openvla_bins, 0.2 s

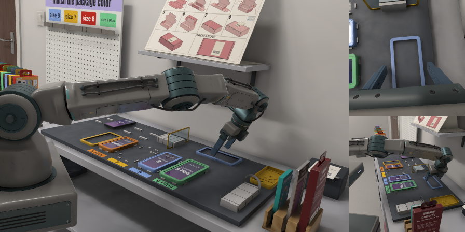R 170 118 1186, -43 76 49, 61 -16 78, 90. Base. Camera 1223, 9 -96 -26

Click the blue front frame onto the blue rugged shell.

127 137 130 128 128 128 209 128 128 128
